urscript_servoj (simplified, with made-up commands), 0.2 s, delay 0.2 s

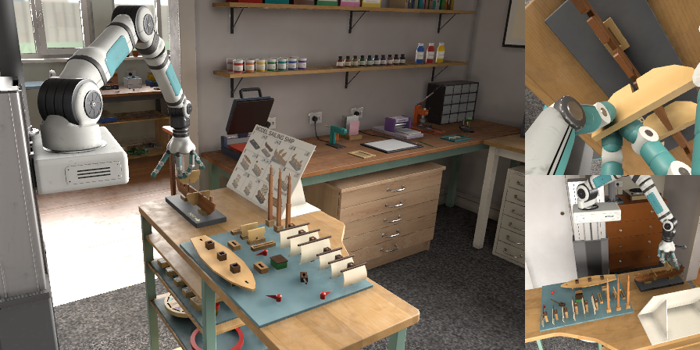R joints -48 54 87 1 39 132, 455 447 141, 0 1 -100, 10 -100 -1, 3, tips 0 -9 146, 101 -33 139, 6 8 146, -6 8 147, -100 -32 140. Torso joints 859. Base. Camera -27 -1207 703, 42 85 -31, 90 -44 2
servoj([-0.8426, 0.9364, 1.5221, 0.0124, 0.6772, 2.3074])
rq_move(250)
set_thumb([0.000, -0.009, 0.146])
set_index([0.101, -0.033, 0.139])
set_middle([0.006, 0.008, 0.146])
set_ring([-0.006, 0.008, 0.147])
set_little([-0.100, -0.032, 0.140])
set_torso([0.859])
set_base([0.000, 0.000, 0.0000])

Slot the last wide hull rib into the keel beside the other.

servoj([-0.8495, 0.9674, 1.4919, -0.0101, 0.6909, 2.3230])
rq_move(255)
set_thumb([0.000, 0.005, 0.137])
set_middle([-0.002, -0.003, 0.138])
set_ring([0.003, -0.003, 0.139])
set_base([0.000, 0.000, -0.0001])
